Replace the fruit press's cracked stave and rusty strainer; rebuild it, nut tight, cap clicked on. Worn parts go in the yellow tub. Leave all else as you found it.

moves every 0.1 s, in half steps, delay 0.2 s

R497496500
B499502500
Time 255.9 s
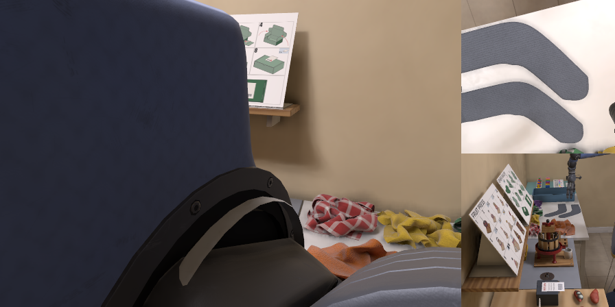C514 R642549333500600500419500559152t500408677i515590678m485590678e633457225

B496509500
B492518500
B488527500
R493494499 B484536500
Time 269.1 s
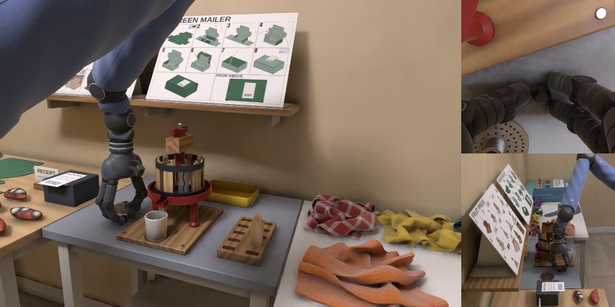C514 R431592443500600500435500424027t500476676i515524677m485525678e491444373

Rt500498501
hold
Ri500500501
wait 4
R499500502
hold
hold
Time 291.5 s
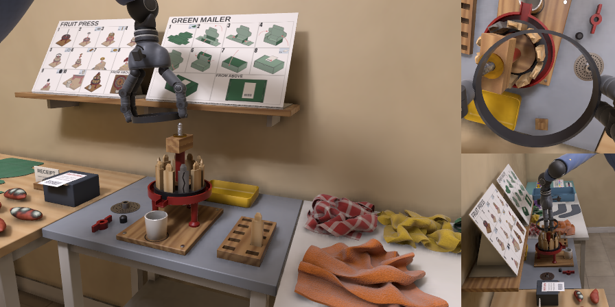C514 R449525455511599496402511514123t500425677i515570678m485570679e476420355

R449600521501476506500e521550553
R450602516501474506500e518552551
R450602513501474508500e521554551
R454604512501476508500e523558550
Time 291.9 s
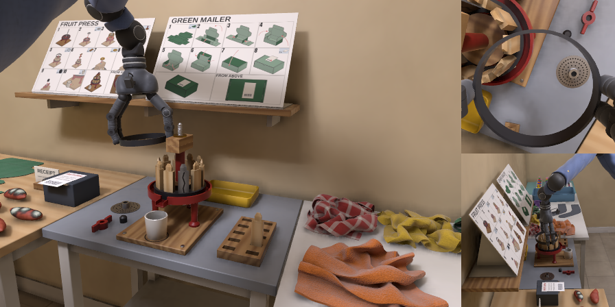C514 R439545459509600497400509497123t500425677i515570678m485570679e478429366

R457604511504478508500e521560551
R456606510504478508500e519562549
R461604507504478508500e519562546
R469598506504478508500e520562542
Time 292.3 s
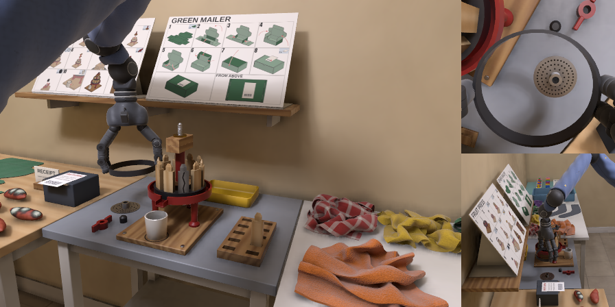C514 R429567462504600498402504480123t500425677i515570678m485570679e480441377

R483584502503486505500e519554534
R493566499502492504500
R496544499
R498528499t500515502i500488501m500489501
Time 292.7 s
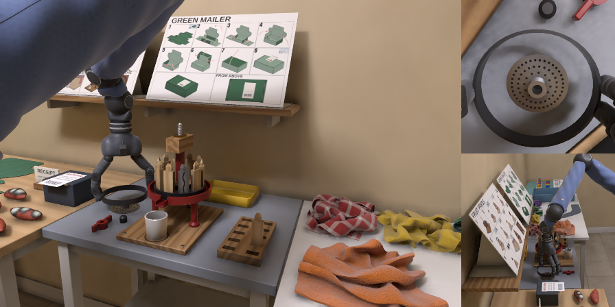C514 R424587463501600499405500468123t500425677i515570678m485570679e483451384

R498512499t500505501i500496501m500496501
Rt500499500i500501500m500501500
Rt500498500i500502500m500502500
Rt500497500i500503500m500503500
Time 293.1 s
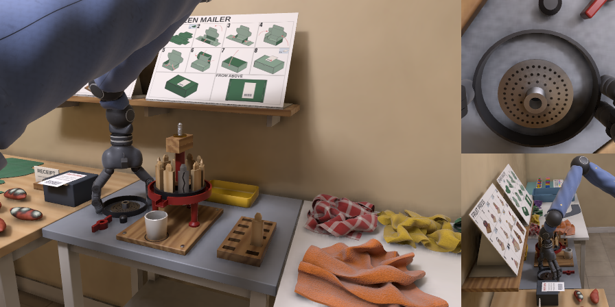C514 R424592463500600500406500467124t500424677i515570678m485571679e484454386

Rt500496500i500504500m500504500
Rt500494500i500509500m500509500
Rt500496500
hold
hold
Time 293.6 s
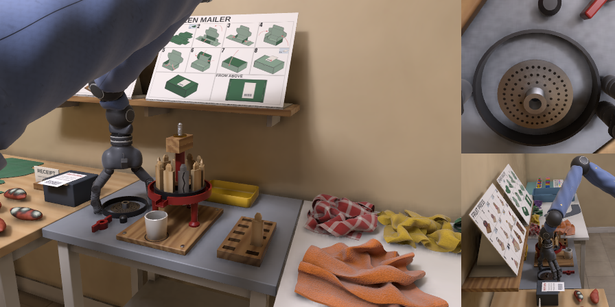C514 R424592463500600500406500467139t500417677i515578678m485578679e484454385

Rt500501500
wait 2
R497478500
R500454500501502498500t500504500i500496500m500497500
R510432503501508498500t500512500i500488500m500489500e495464475
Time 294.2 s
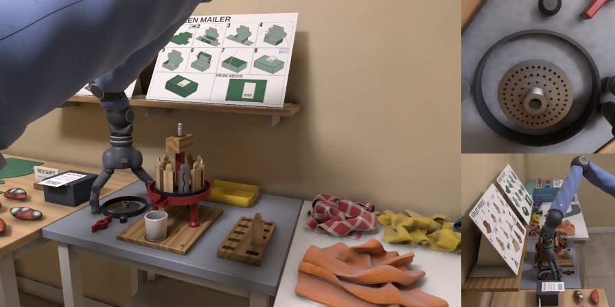C514 R424592463500600500406499467142t500417677i515581678m485581679e484453385

R523424503500512497500
R539414506500518497500t500508500i500489500m500490500
R549408507501522496500t500505500i500489500m500490500
R556404504501522496500t500504500i500488500m500489500e503456456
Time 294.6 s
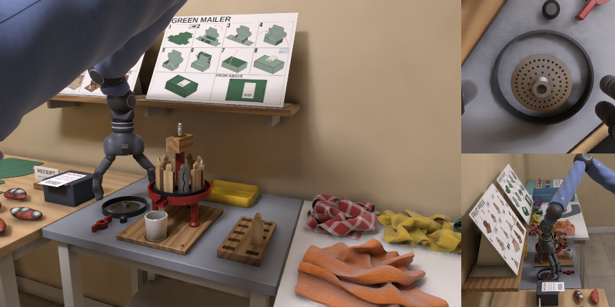C514 R428578464501600500404501473120t500428677i515570678m485571679e485445378

R554402503501522496500t500505500i500489500m500490500e497456456
R556402502501524496500t500507500i500488500m500489500e496460458
R557404503500524497500t500508500i500488500m500489500e495464462
R560406503500524497500t500509500i500488500m500489500
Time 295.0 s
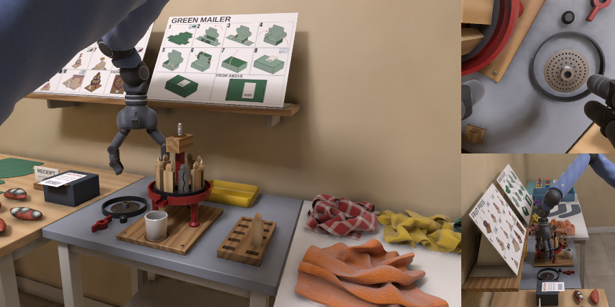C514 R440558465503600502401503489102t500434677i515557678m485559679e486436367

R558408499500524497500t500509500i500488500m500489500
R554414490500524497500t500509500i500495500m500488500
R552424481500522497500t500508500i500495500m500495500
R549444465498520499500t500511500i500496500m500494500e509478461
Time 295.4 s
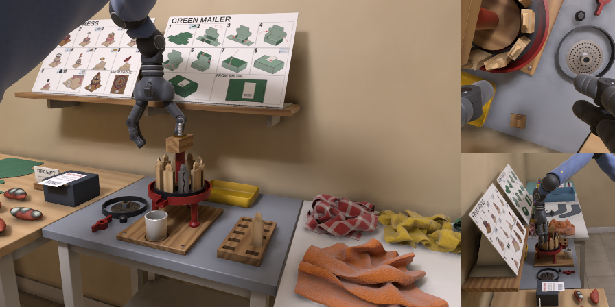C514 R453539465504600502400504507077t500445677i515542678m485546679e486429359

R546464450499520502500t500512500e527486452
R542486436499520504500t500503499i500497499m500496499e547500446
R537502432498520506500t500510498i500490498m500489498e560510443
R526516446499516504500t500503499i500498499m500497499
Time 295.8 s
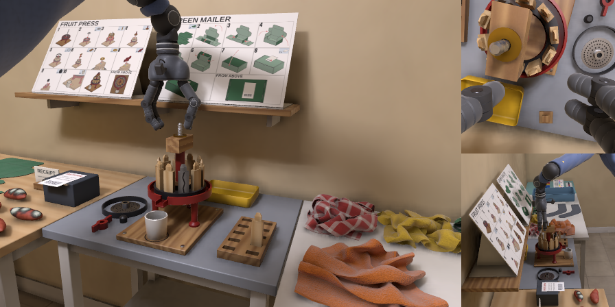C514 R463529457504600501402503522059t500457677i515539678m485539679e492425347

R512528466499512504500t500511498i500494499m500494499
R501548486t500499501i500504501m500505501
R498564496i500504501
R498564499e523532519
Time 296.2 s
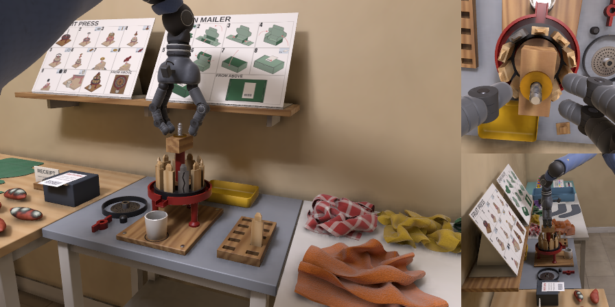C514 R469533447500600501405500532046t500465675i515533677m485533677e502430342

R500552497m500502500e517524514
R503536497
R504524498
R503512497
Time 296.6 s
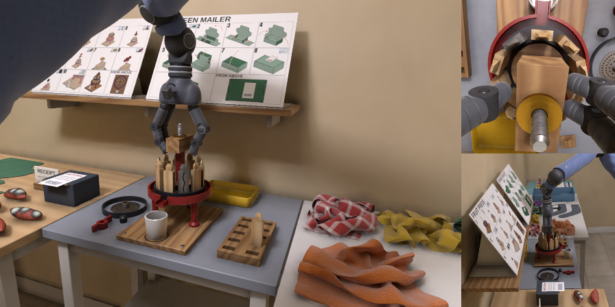C514 R469546447500600500405500532054t500461677i515537678m485538678e506435344

hold
hold
Rt500504500i500496500m500496500
Rt500505500i500495500m500495500
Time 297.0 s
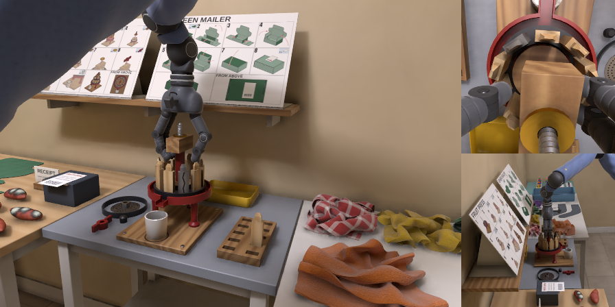C514 R470549446500600500405500532054t500461677i515537678m485538678e507436344

Rt500505500m500495500
Rt500505500i500495500m500495500
Rt500505500i500496500m500495500
Rt500505500i500496500m500495500
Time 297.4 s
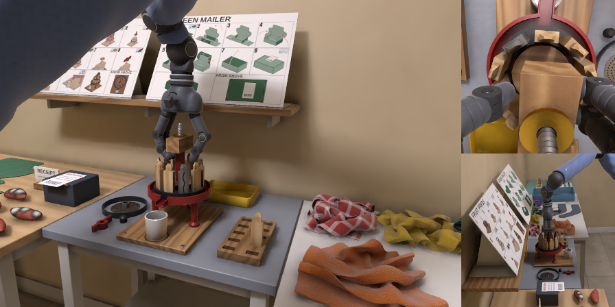C514 R470549446500600500405500532044t500466677i515533678m485533678e507436344

Rt500505500i500496500m500495500
Rt500505500i500496500m500495500
Rt500505500i500496500m500495500
Rt500505500i500496500m500495500
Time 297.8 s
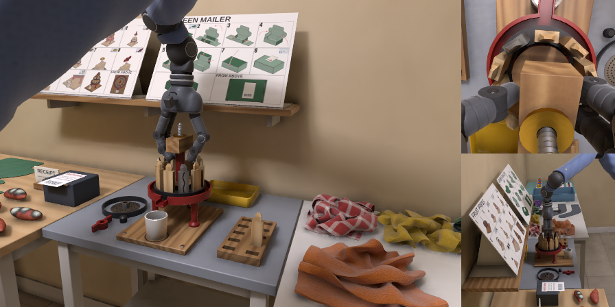C514 R470549446500600500405500532033t500472677i515528678m485527678e507436344

Rt500505500i500496500m500495500
Rt500505500i500496500m500495500
Rt500505500i500496500m500501500
Rt500505500i500496500m500501500
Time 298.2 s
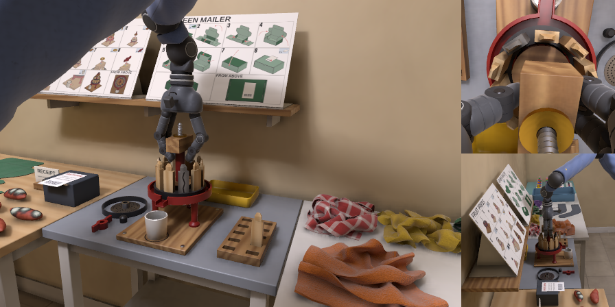C514 R470549446500600500405500532022t500478677i515523678m485522678e507436344

Rt500501500i500496500
Rt500509496i500493498m500490497
Rt500517492i500487495m500483494
hold
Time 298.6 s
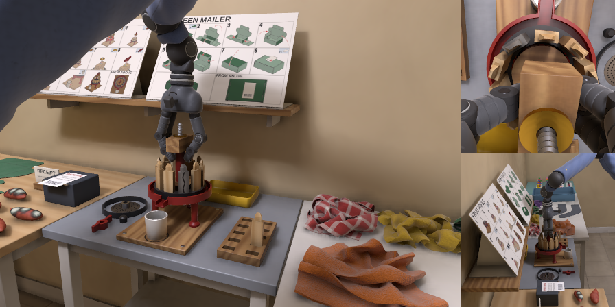C514 R470549446500600500405500532017t500482677i515520678m485522678e507436344

Rt500518492i500487495m500484495
Rm500483494
R497496500t500519491i500487495m500482494
Rt500520491
Ri500486495m500482493
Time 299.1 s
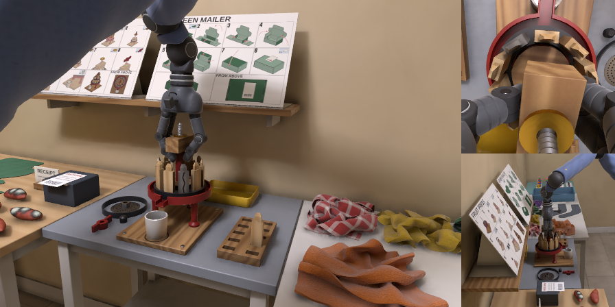C514 R470549446500600500405500532013t500483676i515518677m485520678e507436344

Rt500521490m500481493
hold
Rt500522489i500485494m500480492
R497494500
Rt500523489m500479492
Ri500484494
Rt500524488i500484493m500478491
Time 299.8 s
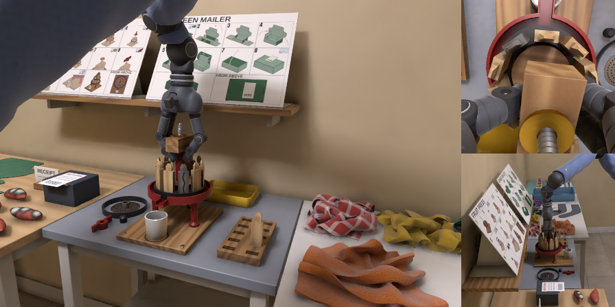C514 R470549446500600500405500532013t500484676i515517677m485520678e507436344

Ri500483493
R497486500t500525488m500477491
R497468500t500525487
R497444500i500482492m500477490
R497420500
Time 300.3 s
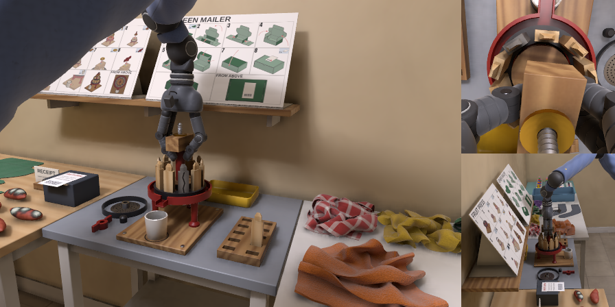C514 R470547446500600500405500532012t500484676i515517677m485520678e507435344

R497400500e462456480
R497386500e451448478
R497378500e447448480
R497378500e441448483
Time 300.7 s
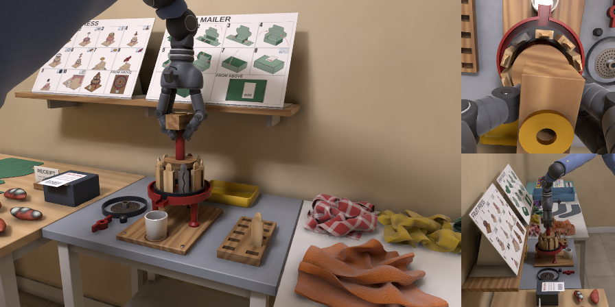C514 R470528446500600500405499532012t500484676i515517677m485520678e500426339

R497394500e424440482
R497414500e427448484
R486440501e451468493
R467462502501498498500e474486500
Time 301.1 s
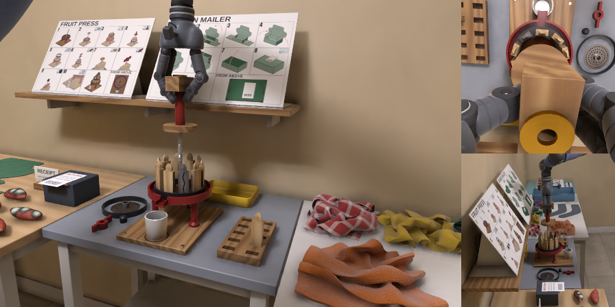C514 R470507446499600500405499532012t500484676i515517677m485520678e486415334

R446488502504496498500e489496504
R423504502504496498500e499502507
R415528500503494500500e510510516
R416552498502494501500e521522525
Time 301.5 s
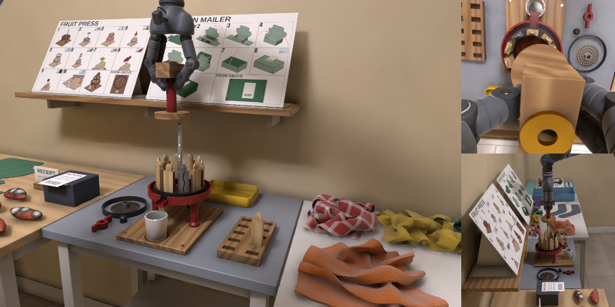C514 R460504447500600502405500530012t500484675i515517677m485520678e483413334

R421574495502494501500e529532531
R425584493e528536538
R425586490499496502500e526540547
R421586492499496502500e527548558
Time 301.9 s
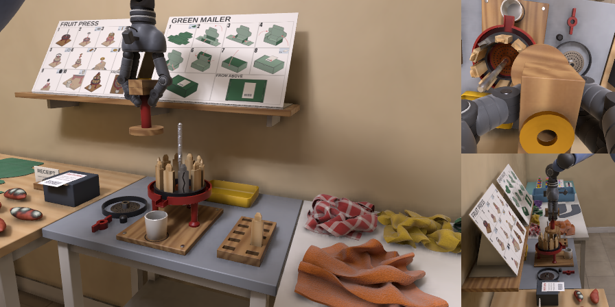C514 R444518446501600503404500526012t500484675i515517677m485520678e486417340

R420584494499496502500e522548562
R421582492499496502500e510542560
R422584491499496502500e500538560
R421584492499496502500i500483494m500476490e495540563
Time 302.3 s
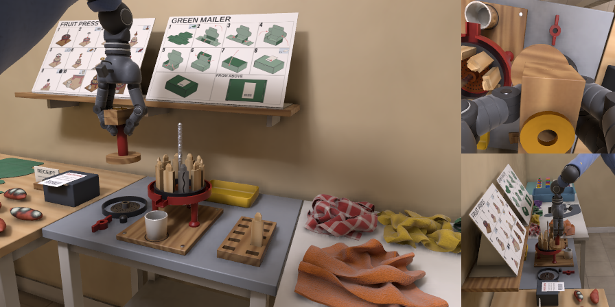C514 R428537444501600502403500524012t500484675i515517677m485520678e488426352

R423584493499496502500e489542566
R421584492499496502500e484542567
R427578492499496502500e481540564
R434568492e481538557
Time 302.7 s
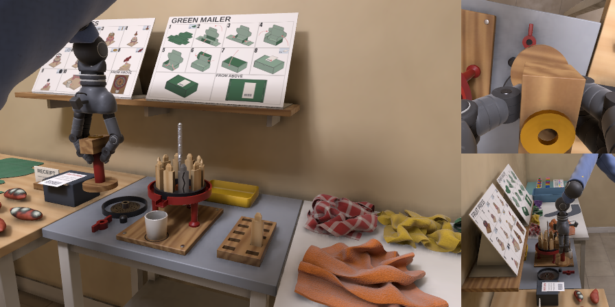C514 R412556443501600500402501521012t500484675i515517677m485520678e485434366

R453560495502496501500e488536547
R474556497e496536536
R493546499e505530525
R498532499e506524518
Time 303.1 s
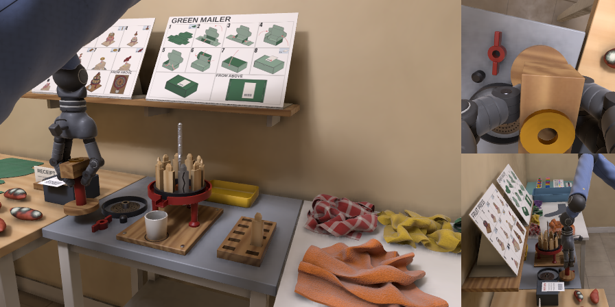C514 R402569442501600500402501519012t500484675i515517677m485520678e481439375

R498518499t500513495i500491497m500487496e505514509
R497506497500500500500t500500501i500499500m500499500
R497498500t500499500i500501500m500501500
Rt500498499i500503500m500503500
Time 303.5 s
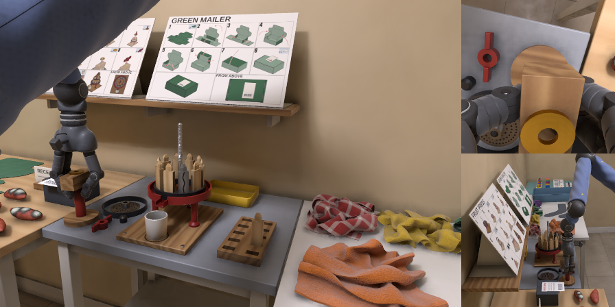C514 R402575442500600500402500519014t500483676i515517677m485520678e481444379

Rt500498499i500504500m500503500
Rt500491500i500509500m500508500
Rt500482500i500519500m500515500
Rt500483500i500517500
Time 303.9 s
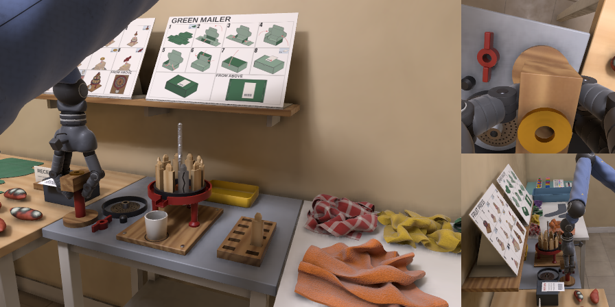C514 R402575442500600500402500519023t500478676i515522678m485525678e481443379

Ri500511500
Rt500495500i500503500
hold
hold
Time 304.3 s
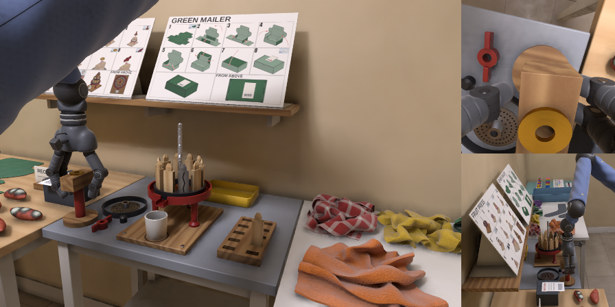C514 R402575442500600500402500519054t500461676i515538678m485538678e481443379

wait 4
R498500499
hold
hold
hold
R492476501
R489454501
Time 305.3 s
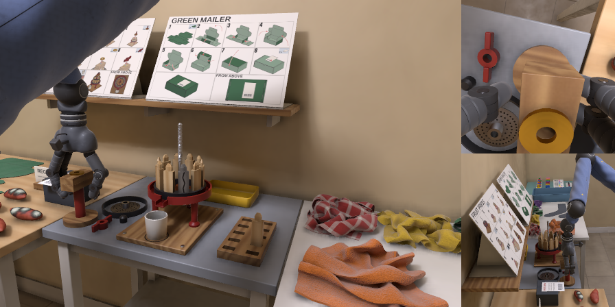C514 R402575442500600500402500519054t500461676i515538678m485538678e481444379

R489430501
R494420501t500503500i500496500m500495499e492462465
R498428499499498502500t500511500i500489500m500487499e497464466
R501448498500494503500t500511500i500488500m500488500
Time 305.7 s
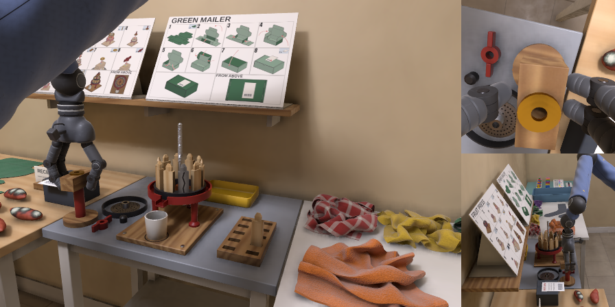C514 R401565442500600500402500519054t500461676i515538678m485538678e480437374

R515468497502484507500t500507500i500494500m500494500
R529478493504476511500t500506499i500495499m500495499
R547482487504470514500t500502500i500497500m500497500
R558484480507466514500t500505499i500495499m500495499
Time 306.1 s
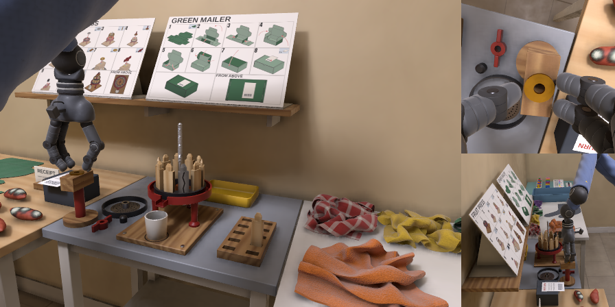C514 R403555441496600501401496511033t500472676i515527678m485527678e486434366

R562486481509464515500t500514495i500489497m500489497e584514429
R561486480509464515500t500502500i500499500m500499500e580516428
R558486483511466515500t500506499i500495499m500495499e576520430
R557486484511466515500t500493503i500505502m500505502
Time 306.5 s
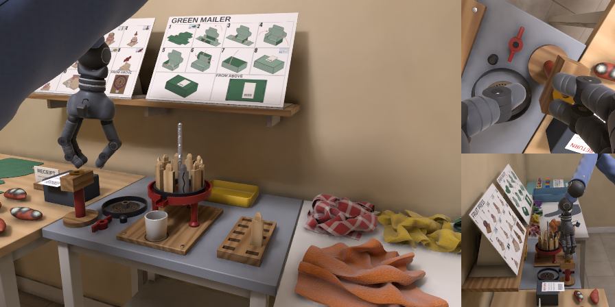C514 R415552438485599504402486485015t500482673i515519676m485519676e502437353

R558486483513466513500
R560486484513466513500t500494502
R560486484514466511500
R558486483515466513500e557528428
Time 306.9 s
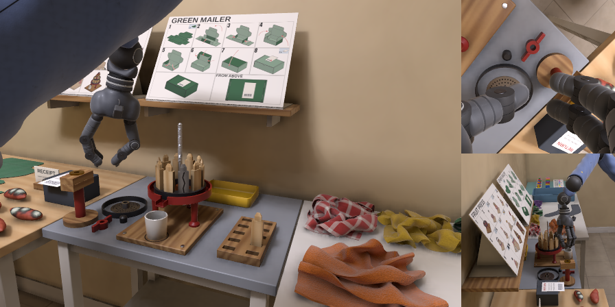C514 R428550435474596508411479460023t500477676i515523678m485522678e517442338

R559488481517468511500e554530425
R559488479518468512500e552532424
R557488477518468512500
R558488480520468511500
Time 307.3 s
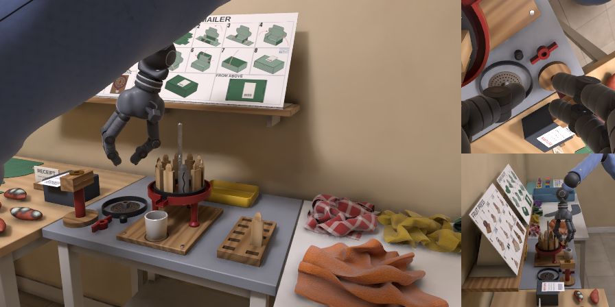C514 R441547431463592511425478437026t500475676i515523678m485523678e529448323

R559488489520468511500
R558488499520470511500
R556490510521470509500
R552492519521470509500e518524478
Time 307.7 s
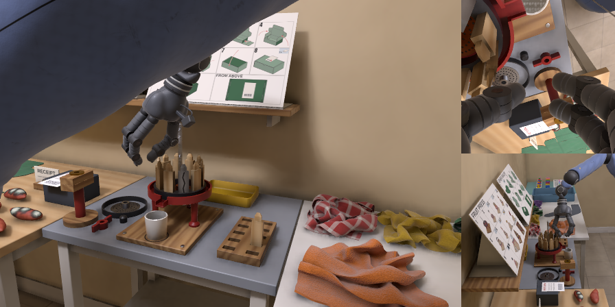C514 R453545428452587514444482419026t500475676i515523678m485523678e537455310

R542498519521470509500
R529502516519474508500
R515512510515482504500
R505518504509490502500
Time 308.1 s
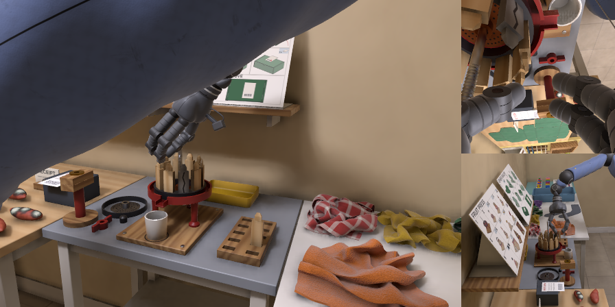C514 R464544432443581515464492407026t500475676i515523678m485523678e540460307

R497514500
hold
hold
hold
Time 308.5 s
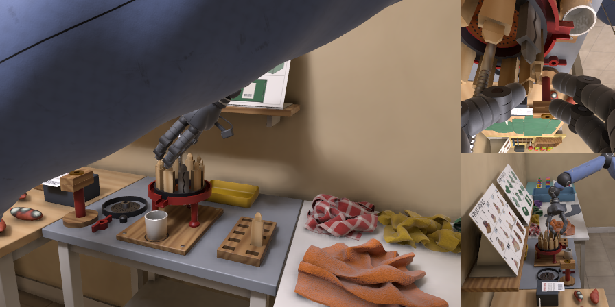C514 R465547433440579515471496404026t500475676i515523678m485523678e542462307

hold
R500514500
R502528501500502500500
R500540500
R498540499e509518508
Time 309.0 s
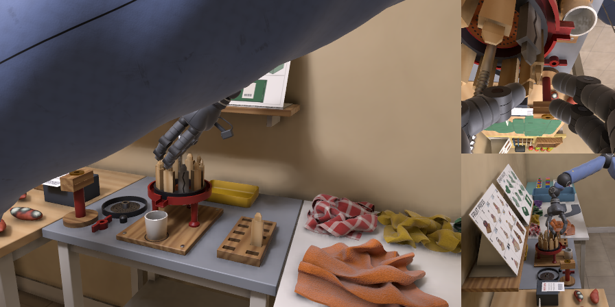C514 R465549433441579515471496404026t500475676i515523678m485523678e542463308

R496536499e506514508
R496524499e505512507
R496512499e503510503
R498502499e503506500
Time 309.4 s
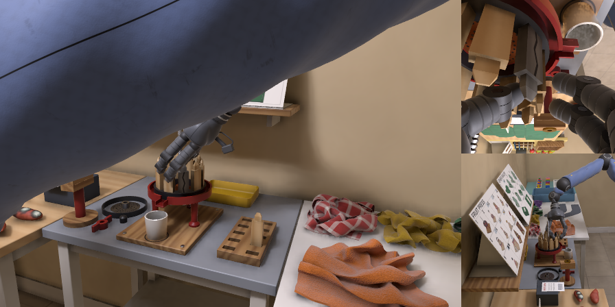C514 R466557433440579516470496405026t500475676i515523678m485523678e543466309

Re503504500
Rt500504500i500497500m500496500
Rt500505500i500496500
Ri500496500m500495500
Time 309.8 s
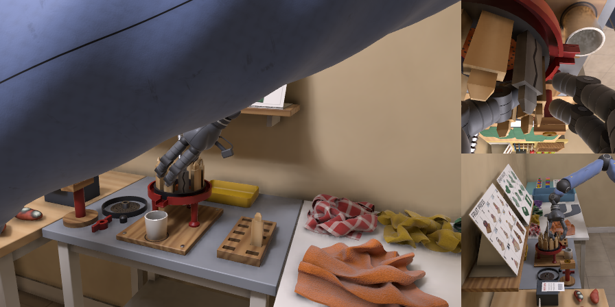C514 R466558433440579516470496405026t500475676i515523678m485523678e544466309

Rt500505500i500496500m500495500
Rt500505500i500496500m500495500
Ri500496500m500495500
Rt500505500i500496500m500495500
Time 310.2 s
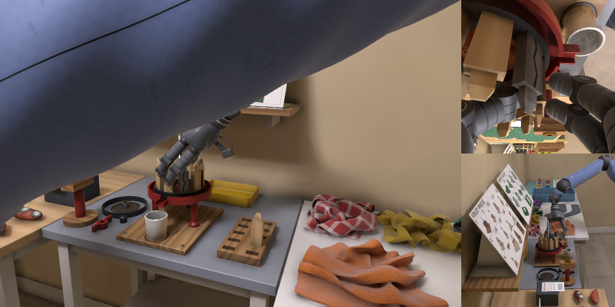C514 R466558433440579516470496405014t500482676i515519678m485517678e544466309

Rt500499500i500496500m500501500
Rt500501500i500499500m500499500
Rt500506497i500496498m500494498
Rt500513495i500493497m500490496
